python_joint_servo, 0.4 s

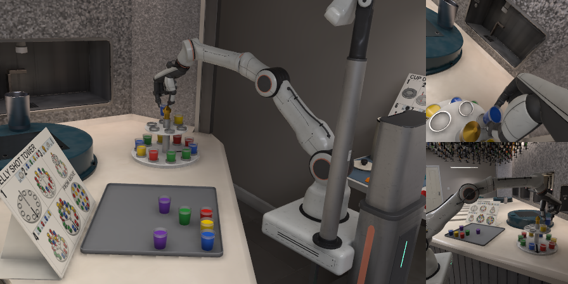R joints -6 43 44 -17 65 -19, 866 108 214, 0 0 -100, 99 12 0, 20, tips 21 37 176, 21 93 178, 10 64 89, -15 61 80, -31 59 72. Torso joints 455. Camera -687 1247 719, 69 -64 -33, -66 -74 6
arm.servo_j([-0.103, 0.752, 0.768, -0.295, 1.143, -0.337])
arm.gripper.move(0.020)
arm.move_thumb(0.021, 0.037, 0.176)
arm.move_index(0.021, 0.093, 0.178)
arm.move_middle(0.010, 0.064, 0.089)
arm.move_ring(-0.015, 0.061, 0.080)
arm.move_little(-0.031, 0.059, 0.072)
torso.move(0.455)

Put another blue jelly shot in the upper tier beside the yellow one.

arm.servo_j([-0.103, 0.745, 0.793, -0.288, 1.120, -0.330])
arm.gripper.move(0.005)
arm.move_thumb(0.022, 0.049, 0.173)
arm.move_index(0.024, 0.081, 0.174)
arm.move_ring(-0.014, 0.061, 0.079)
arm.move_little(-0.030, 0.059, 0.073)
